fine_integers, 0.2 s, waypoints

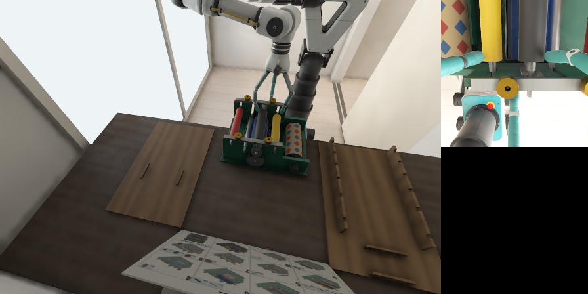R 384 -187 117, 18 0 -98, -50 -86 -9, 67, tips 0 -52 199, 45 25 199, -14 8 199. Base. Camera 1041 -221 644, -61 -17 -77, -22 97 -4
38440,-18725,11652,-29770,8109,-2676,6682,0,-5154,19934,4498,2547,19941,-1431,761,19879,0,0,0

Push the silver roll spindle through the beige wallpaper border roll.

39344,-18662,12343,-29695,8125,-2896,7076,0,-5131,19933,4541,2581,19926,1918,-1132,18123,13,-16,-2
